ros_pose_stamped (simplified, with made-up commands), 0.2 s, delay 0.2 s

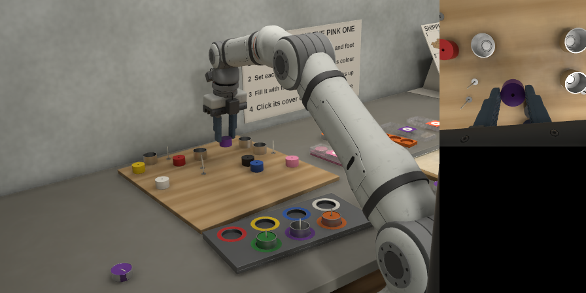R 775 -114 89, 11 0 -99, 0 -100 0, 34. Base. Camera -315 558 529, 81 -48 -35, -53 -84 -6
pose: {position: {x: 0.7753, y: -0.1140, z: 0.0891}, orientation: {x: -0.999, y: -0.001, z: -0.054, w: 0.001}}
gripper: {position: 0.0336}
base: {forward: 0.0000, left: 0.0000, turn_left: 0.000}

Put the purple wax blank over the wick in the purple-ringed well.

pose: {position: {x: 0.6856, y: -0.0928, z: 0.1045}, orientation: {x: -0.999, y: -0.001, z: -0.053, w: 0.002}}
gripper: {position: 0.0310}
